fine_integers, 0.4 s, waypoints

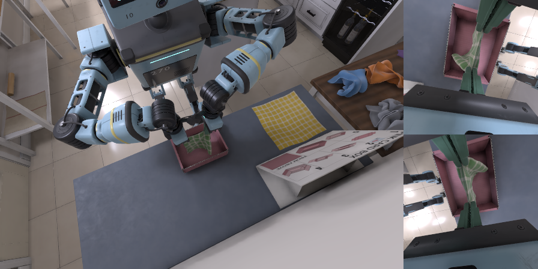R 473 -74 158, -1 17 -98, 100 0 -1, 3. L 476 22 157, 0 -17 -99, -100 0 0, 2. Base. Camera 807 -101 819, -44 13 -89, 40 92 -6
47296,-7390,15778,-21225,-21296,-1744,296,47600,2166,15678,21306,-21382,1804,181,0,0,0

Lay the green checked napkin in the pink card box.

53688,-7440,13994,-21232,-21312,-1755,147,53930,2133,13878,21311,-21391,1822,123,0,-26,0
